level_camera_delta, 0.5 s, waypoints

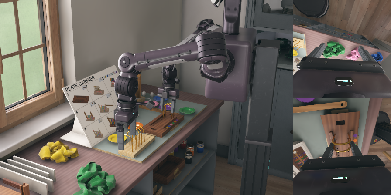R 118 884 2086, -2 100 -5, 87 0 -49, 53. L -68 688 1348, 0 100 0, -31 0 -95, 110. Base. Camera 973, 0 36 93, 100 0 0

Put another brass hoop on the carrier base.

R501501501499500500518 L499500501500500500500 B500500500
